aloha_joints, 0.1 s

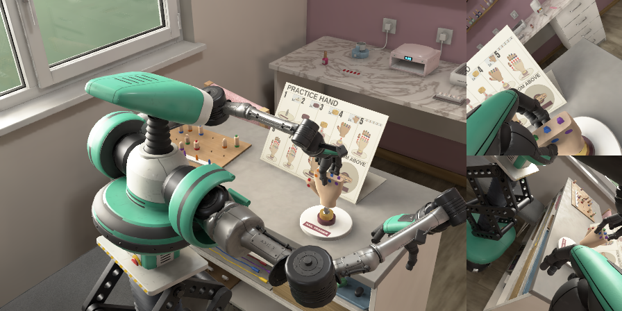R joints 122 95 -100 79 -57 112 82, 329 -530 174, 1 0 -100, -6 100 0, 65, tips 15 7 124, 24 87 126, 7 87 125, -10 41 66, -21 39 60. L joints 109 -15 -90 71 64 -93 92, 478 -208 174, 2 1 -100, -99 -14 -2, 21, tips 15 -26 124, 23 -63 125, 6 -63 125, -10 -43 56, -22 -42 51. Torso joints 240. Base. Camera -523 -998 1037, 54 66 -52, 75 -65 -5
[1.911, -0.258, -1.572, 1.238, 1.116, -1.624, 1.609, 0.22, 0.015, -0.026, 0.124, 0.023, -0.063, 0.125, 0.006, -0.063, 0.125, -0.010, -0.043, 0.056, -0.022, -0.042, 0.051, 2.134, 1.664, -1.750, 1.387, -0.993, 1.963, 1.433, 0.68, 0.015, 0.007, 0.124, 0.024, 0.087, 0.126, 0.007, 0.087, 0.125, -0.010, 0.041, 0.066, -0.021, 0.039, 0.060, 0.240, 0.000, 0.000, 0.000]

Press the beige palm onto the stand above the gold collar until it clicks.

[1.904, -0.254, -1.575, 1.247, 1.107, -1.619, 1.616, 0.07, 0.017, -0.055, 0.113, 0.021, -0.048, 0.120, 0.006, -0.049, 0.119, -0.010, -0.042, 0.056, -0.021, -0.042, 0.051, 2.135, 1.666, -1.748, 1.387, -0.992, 1.965, 1.432, 0.68, 0.015, 0.007, 0.124, 0.024, 0.087, 0.126, 0.007, 0.088, 0.125, -0.010, 0.041, 0.066, -0.021, 0.039, 0.059, 0.240, 0.000, 0.000, 0.000]
